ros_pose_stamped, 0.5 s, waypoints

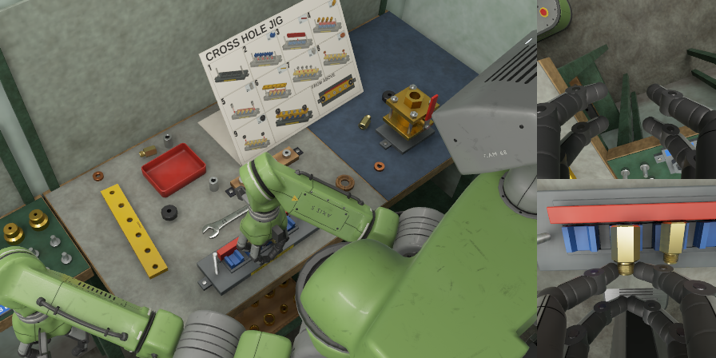R 437 52 69, 0 0 -100, 0 -100 0, 10, tips 18 -13 146, 18 13 146, -18 5 145, -18 -5 145. L 476 487 134, 0 0 -100, 40 92 0, 35, tips 18 26 147, 18 -25 146, -18 -26 146, -18 25 146. Base. Camera -101 474 1210, 48 -38 -79, -62 -79 1
right_pose: {position: {x: 0.4366, y: 0.0524, z: 0.0693}, orientation: {x: -1.000, y: 0.001, z: 0.001, w: 0.001}}
right_gripper: {position: 0.0104}
right_thumb: {thumb_x: 0.0180, thumb_y: -0.0132, thumb_z: 0.1459}
right_index: {index_x: 0.0184, index_y: 0.0131, index_z: 0.1456}
right_middle: {middle_x: -0.0184, middle_y: 0.0055, middle_z: 0.1453}
right_ring: {ring_x: -0.0184, ring_y: -0.0049, ring_z: 0.1454}
left_pose: {position: {x: 0.4764, y: 0.4866, z: 0.1337}, orientation: {x: -0.202, y: -0.979, z: 0.001, w: 0.001}}
left_gripper: {position: 0.0354}
left_thumb: {thumb_x: 0.0182, thumb_y: 0.0260, thumb_z: 0.1466}
left_index: {index_x: 0.0184, index_y: -0.0254, index_z: 0.1463}
left_middle: {middle_x: -0.0184, middle_y: -0.0255, middle_z: 0.1463}
left_ring: {ring_x: -0.0184, ring_y: 0.0247, ring_z: 0.1461}
base: {forward: 0.0000, left: 0.0000, turn_left: 0.000}

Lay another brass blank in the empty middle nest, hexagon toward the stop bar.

right_pose: {position: {x: 0.4382, y: 0.0512, z: 0.0553}, orientation: {x: -1.000, y: 0.001, z: 0.000, w: 0.001}}
right_gripper: {position: 0.0000}
right_thumb: {thumb_x: 0.0181, thumb_y: 0.0000, thumb_z: 0.1396}
right_index: {index_x: 0.0184, index_y: -0.0067, index_z: 0.1362}
right_middle: {middle_x: -0.0184, middle_y: -0.0131, middle_z: 0.1351}
right_ring: {ring_x: -0.0184, ring_y: 0.0136, ring_z: 0.1345}
left_pose: {position: {x: 0.4763, y: 0.4863, z: 0.1339}, orientation: {x: -0.202, y: -0.979, z: 0.001, w: 0.001}}
left_gripper: {position: 0.0351}
left_thumb: {thumb_x: 0.0182, thumb_y: 0.0265, thumb_z: 0.1465}
left_index: {index_x: 0.0184, index_y: -0.0260, index_z: 0.1463}
left_middle: {middle_x: -0.0184, middle_y: -0.0253, middle_z: 0.1463}
left_ring: {ring_x: -0.0184, ring_y: 0.0250, ring_z: 0.1462}
base: {forward: 0.0005, left: 0.0005, turn_left: 0.000}
